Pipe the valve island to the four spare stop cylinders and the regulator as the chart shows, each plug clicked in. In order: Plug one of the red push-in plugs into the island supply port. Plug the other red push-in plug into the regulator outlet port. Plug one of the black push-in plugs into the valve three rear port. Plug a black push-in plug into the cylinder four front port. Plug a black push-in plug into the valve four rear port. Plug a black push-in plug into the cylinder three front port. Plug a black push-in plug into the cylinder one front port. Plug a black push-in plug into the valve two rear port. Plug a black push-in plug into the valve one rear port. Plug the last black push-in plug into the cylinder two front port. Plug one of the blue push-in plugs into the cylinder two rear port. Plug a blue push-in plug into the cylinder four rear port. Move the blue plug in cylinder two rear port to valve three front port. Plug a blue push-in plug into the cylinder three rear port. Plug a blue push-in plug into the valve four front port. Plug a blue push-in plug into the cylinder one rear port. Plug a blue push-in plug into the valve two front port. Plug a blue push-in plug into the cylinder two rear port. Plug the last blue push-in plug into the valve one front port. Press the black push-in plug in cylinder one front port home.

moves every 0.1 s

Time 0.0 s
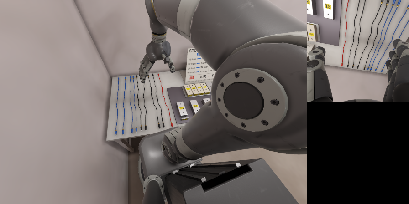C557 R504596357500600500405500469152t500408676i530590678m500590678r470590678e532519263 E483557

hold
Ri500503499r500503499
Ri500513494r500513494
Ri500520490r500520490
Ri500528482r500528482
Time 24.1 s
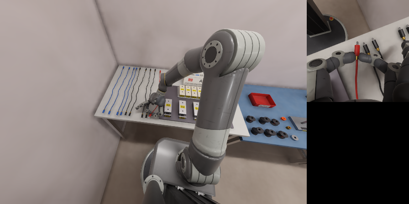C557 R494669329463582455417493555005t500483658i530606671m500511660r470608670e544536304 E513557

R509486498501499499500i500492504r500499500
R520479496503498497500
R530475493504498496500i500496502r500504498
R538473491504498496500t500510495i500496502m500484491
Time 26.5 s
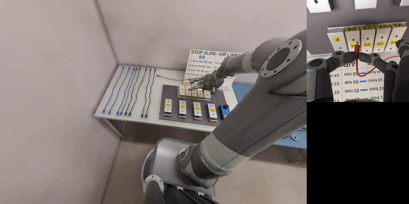C557 R596646373499595533403491522004t500483659i530596676m500511661r470596676e560524277 E513557

R546502524515495500500
R539508522514495500500
R530514518513496500500t500519487i500498500r500499500
R518517512510498499500
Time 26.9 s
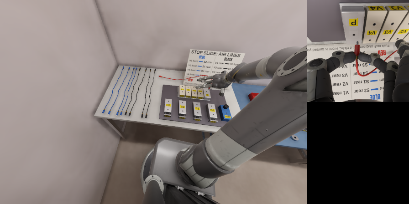C557 R611651382496587549402488514004t500483659i530595676m500511661r470595676e574529280 E513557

R509516507507500499500
R503509504
R501503501
Rt500516489i500499501m500475482r500498501
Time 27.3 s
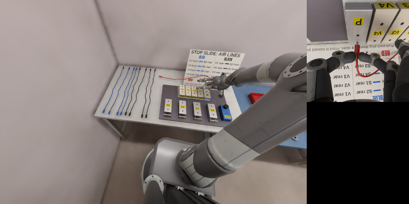C557 R612654384496585553402488513004t500483659i530594676m500511661r470595676e580531280 E513557

Rt500513492i500495502m500480487r500495502
R499501500501500500500t500509494i500496502m500485490
R499503500i500499501r500498501
R499506500501500499500i500502500r500502500
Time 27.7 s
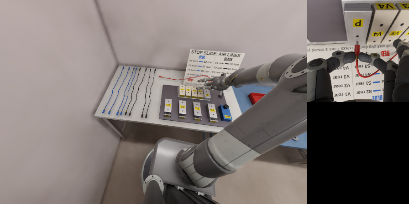C557 R612655384497584554402488513005t500483659i530591678m500511661r470591678e580531280 E513557

R499509501
R498510501501500499500
R499509501i500501499r500501499
R499507501501500499500
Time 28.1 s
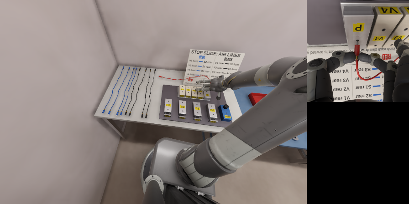C557 R611659384498584554401489513005t500483659i530593677m500511661r470593677e583533281 E513557

R499504503
R500503504
R500503503
R500504502
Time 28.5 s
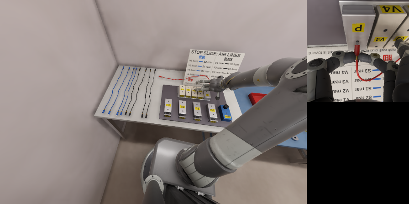C557 R611660386498584555401490513005t500483659i530594676m500511661r470594676e584534282 E513557

hold
R499502499t500511493i500501500m500482488r500501500
R499502497496500500500t500513492m500480486
R498501496491499500500t500515491m500477484
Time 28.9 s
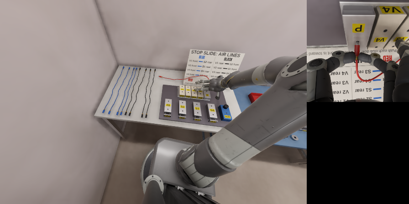C557 R611660386498586552401490513005t500483659i530595676m500511661r470595676e583534284 E513557

R497501497489499499500t500516490m500475482
R498501496489499499500t500518488m500472479
R498501495489500500500t500519487m500471478
R498501496488500500500t500519488
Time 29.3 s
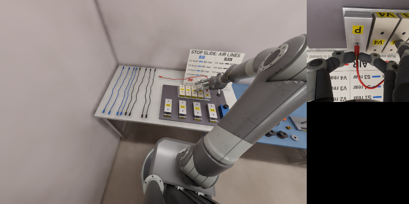C557 R611660384498593538401493513005t500483659i530595676m500511661r470595676e575533290 E513557

R498501496488500499500
R498502496489500499500
R498502496489500499500
R498502497489500499500
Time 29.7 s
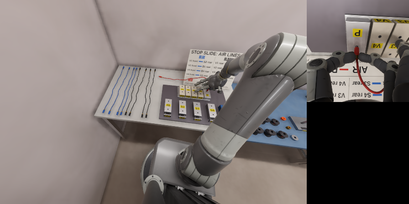C557 R610660382500597523401497512005t500483659i530595676m500511661r470595676e570535296 E513557

R498504498493500499500
R499506499497500500500
R500508498
R499509498
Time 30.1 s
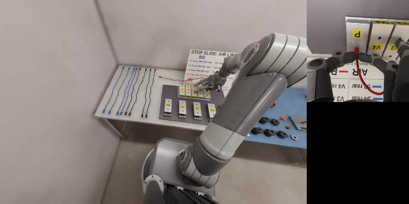C557 R610660382501598519401498512005t500483659i530595676m500511661r470595676e569536299 E513557

R499509497
R499510497
R499509499
R499506501
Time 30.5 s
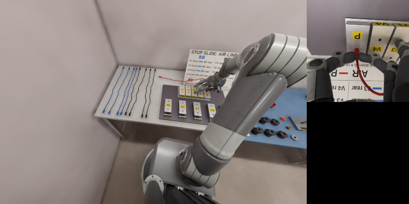C557 R610661382501598519401498513005t500483659i530595676m500511661r470595676e570536299 E513557

hold
hold
hold
hold
R500500501500500500500
